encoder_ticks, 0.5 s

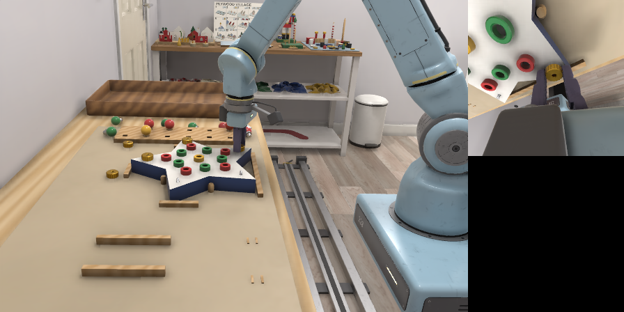R joints 21 28 -7 119 -4 39 -21, 450 -187 823, 0 0 -100, -35 -94 0, 23. Torso joints 410. Base. Camera 497 737 1181, -4 -92 -38, -100 3 3
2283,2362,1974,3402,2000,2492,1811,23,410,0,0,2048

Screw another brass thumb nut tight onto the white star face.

2135,2395,1770,3381,2161,2527,2355,0,410,0,0,2048
